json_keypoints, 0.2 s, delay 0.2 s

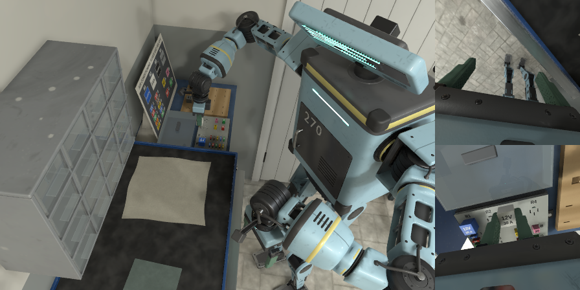R 304 -482 68, -1 0 -100, -50 -86 0, 27. L 415 208 251, 0 0 -100, 0 -100 0, 110. Base. Camera 727 544 1098, -31 -61 -73, -91 41 5
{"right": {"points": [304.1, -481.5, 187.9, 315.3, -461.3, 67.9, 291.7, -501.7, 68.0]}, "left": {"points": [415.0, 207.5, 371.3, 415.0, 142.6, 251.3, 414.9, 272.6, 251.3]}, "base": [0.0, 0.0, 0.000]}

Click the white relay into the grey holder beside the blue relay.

{"right": {"points": [306.3, -433.2, 178.8, 310.5, -424.1, 58.8, 300.5, -441.4, 58.9]}, "left": {"points": [415.0, 207.6, 371.3, 415.1, 142.5, 251.3, 414.9, 272.5, 251.3]}, "base": [-0.1, 0.0, 0.000]}
